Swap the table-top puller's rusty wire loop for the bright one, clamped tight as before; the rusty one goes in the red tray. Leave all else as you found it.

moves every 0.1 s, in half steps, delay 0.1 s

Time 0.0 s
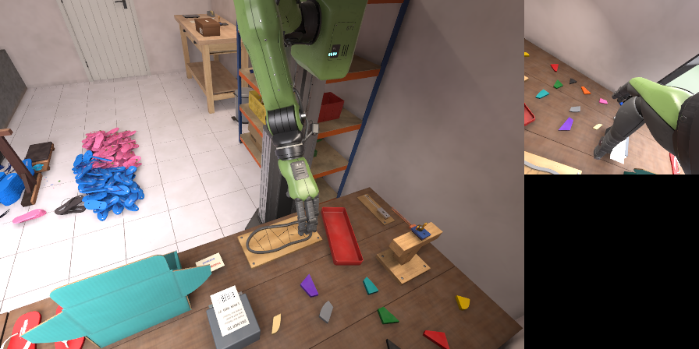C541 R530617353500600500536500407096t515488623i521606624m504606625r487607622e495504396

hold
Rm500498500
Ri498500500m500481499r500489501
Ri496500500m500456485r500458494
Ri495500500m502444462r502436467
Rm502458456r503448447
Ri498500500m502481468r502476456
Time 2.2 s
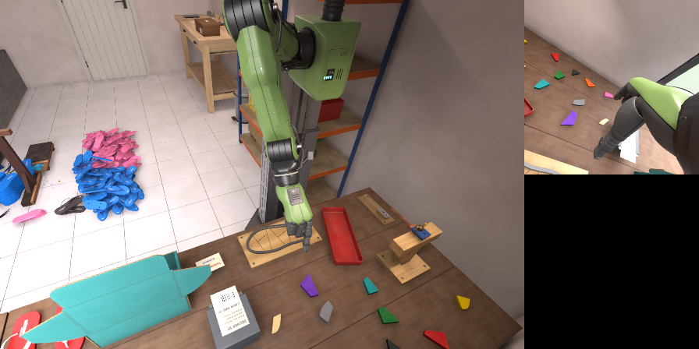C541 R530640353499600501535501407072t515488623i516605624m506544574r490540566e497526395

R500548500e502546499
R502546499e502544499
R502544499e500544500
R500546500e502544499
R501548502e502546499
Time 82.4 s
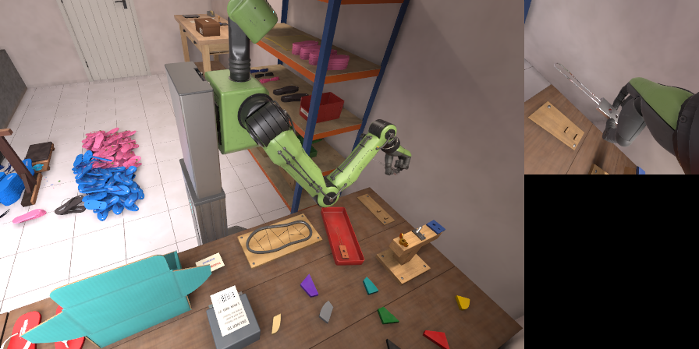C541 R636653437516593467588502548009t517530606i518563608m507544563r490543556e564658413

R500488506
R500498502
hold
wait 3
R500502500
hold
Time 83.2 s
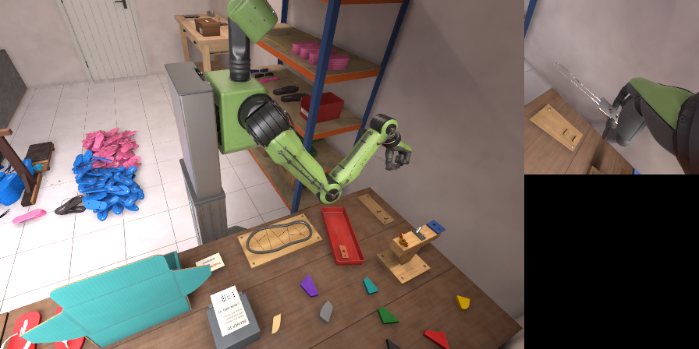C541 R636652438516593468587502549009t517530606i518563608m507544563r490543556e565657414

hold
hold
B500500498
B500500490
B500500479
R500498498 B500500467
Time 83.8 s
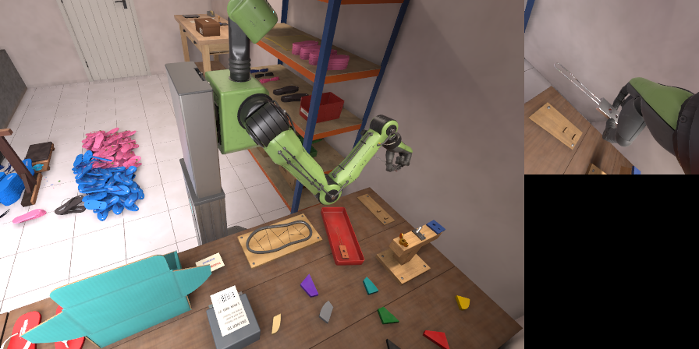C541 R636652433515593467589502546009t517530606i518563608m507544563r490543556e564657411

B500500457
R500500498t502505497i501491496r500501499 B500500447
B500500439
R498500498 B500500432
B500500428
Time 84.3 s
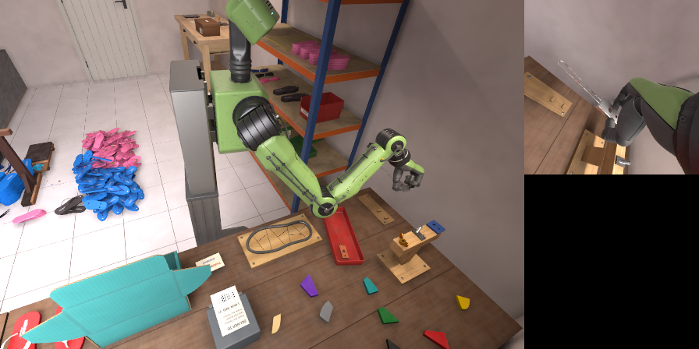C541 R631652401508593465596502527009t519530606i518563608m507544563r490543555e556657393

B500500424
B500500421
R500500500500500500500t499505498 B500500420
B500500421
B500500423
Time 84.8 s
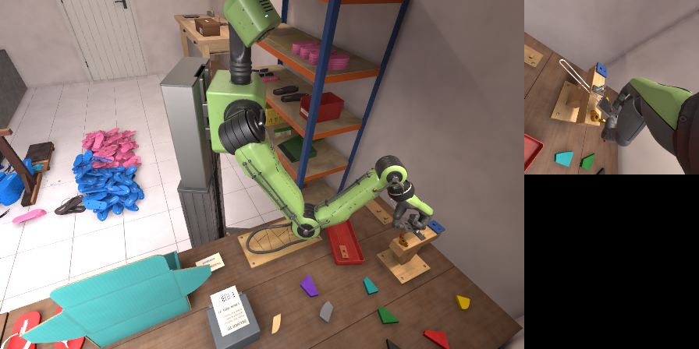C541 R612652357497593464600502498009t519530606i518563608m507544563r490543555e539657372

B500500428
B500500434
B500500441
R501498502 B500500449
B500500458
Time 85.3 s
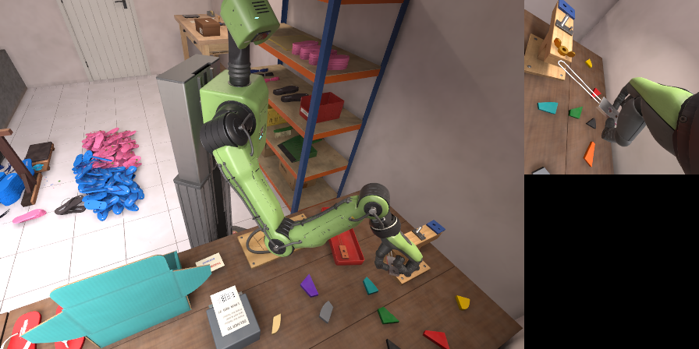C541 R588652327489593466597502475009t519530606i518563608m507544563r490543555e521657359

B500500469
B500500479
R501500501 B500500490
R503500503
hold
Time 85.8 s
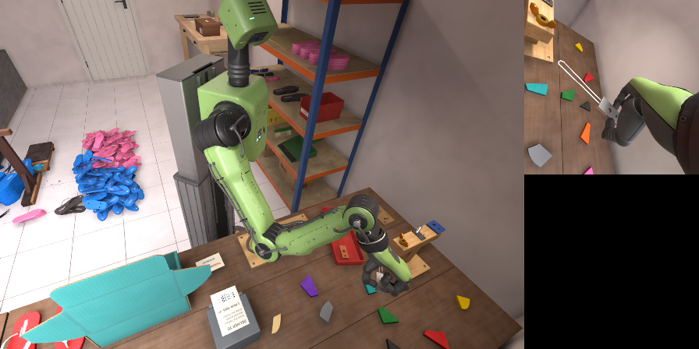C541 R580652320487593467595502468009t519530606i518563608m507544563r490543555e515657356

hold
hold
hold
R516498515500492500500
R534498532500482500500
R552498549500474500500
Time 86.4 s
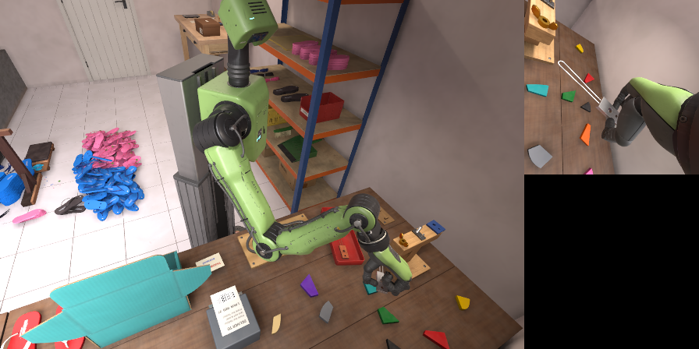C541 R583652322488593466596502472009t519530606i518563608m507544563r490543555e518657359

R566500562503470500500t498505498
R573500569503466500500
R576500571501466499500
R576498574501468499500
R576498574501470499500
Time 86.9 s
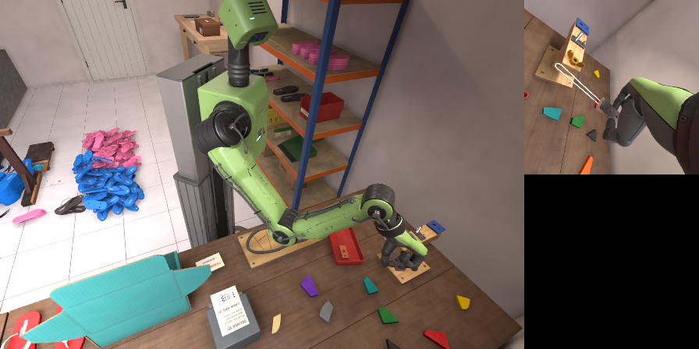C541 R601652339498594466600502501009t517530606i518563608m507544563r490543555e530653373

R577498573501470499500
R574500573503472500500
R574500573503474500500
R574500573501476499500
R570498569503480497500
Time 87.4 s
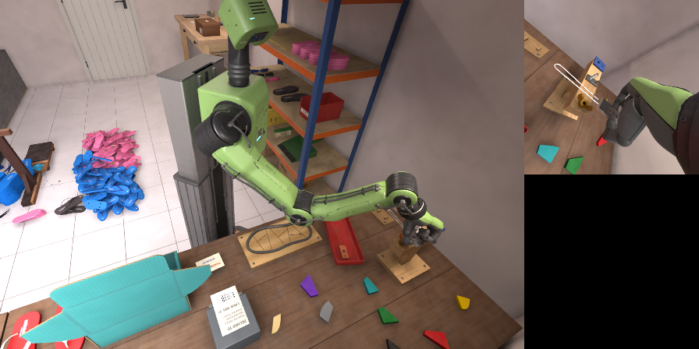C541 R622652358507595468596502527009t517530606i518563608m507544563r490543555e542645384

R563500562503484497500
R548508548501488499500
R534516534501492499500
R519522521
R509524511
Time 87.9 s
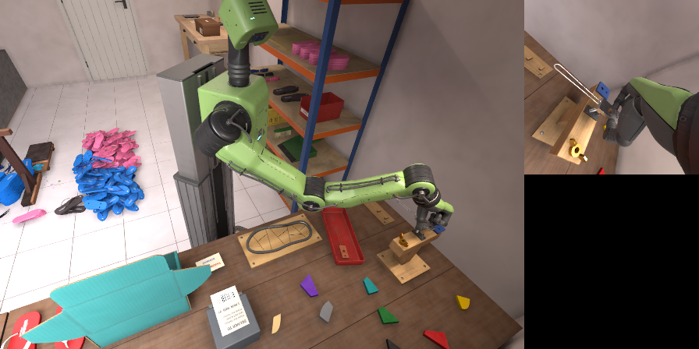C541 R636654370512595471592501538009t517530606i518563608m507544563r490543555e546639389

R502518504
R499508501500500500500
hold
hold
hold
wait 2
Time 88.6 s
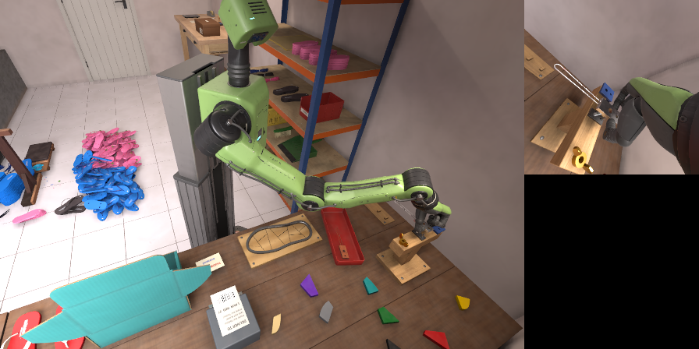C541 R636657371512595471592500538009t517530606i518563608m507544563r490543555e546640389

hold
hold
hold
R500498500
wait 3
R500500500501500501500t501505497
R500502500503502506500
R500504500503502506500
R500508500
R500508500
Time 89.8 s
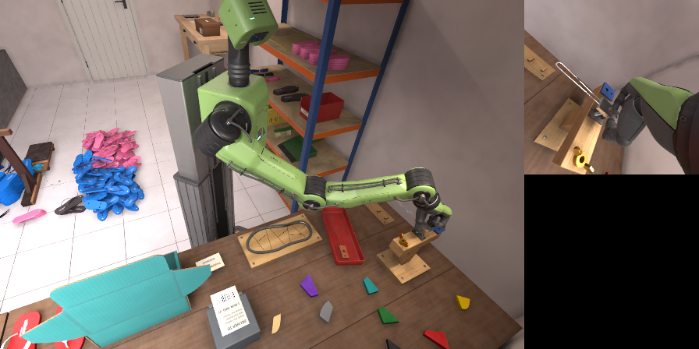C541 R636658371509596472593502537009t518530606i518563608m507544563r490543555e547639389

R499510501
R499510501
R500510500
R500510500
R500510500
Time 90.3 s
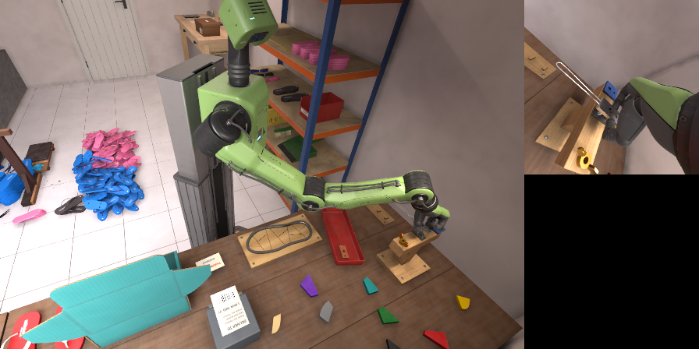C541 R636661371509596472593502537009t518530606i518563608m507544563r490543555e546640389

R500510500
R500510500
R500510500
R500510500
R500510500
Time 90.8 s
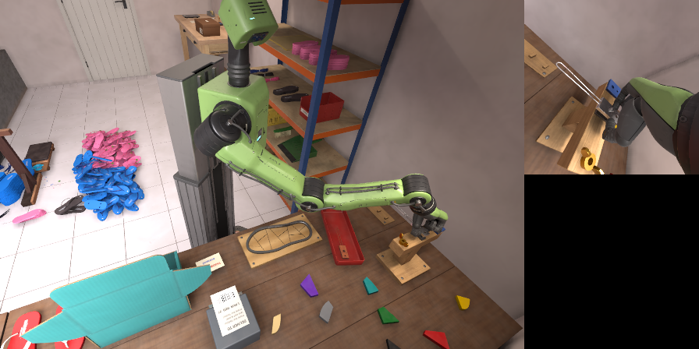C541 R636664371509596472593502537009t518530606i518563608m507544563r490543555e545641389

R500510500
R500512500
R500512500
R499508501
R499504501500500500500
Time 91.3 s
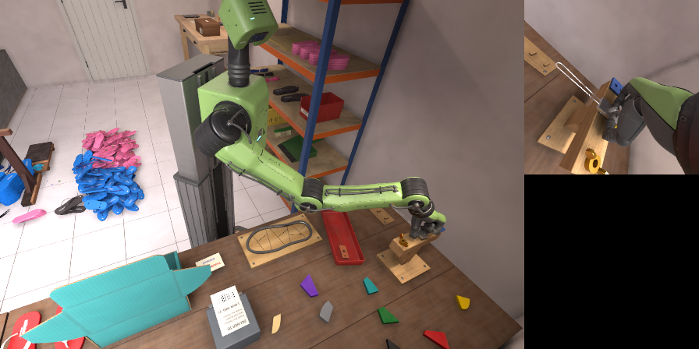C541 R636666371509596472593503537009t518530606i518563608m507544563r490543555e545642389

R500502500
hold
hold
hold
Rt500503499i501495498
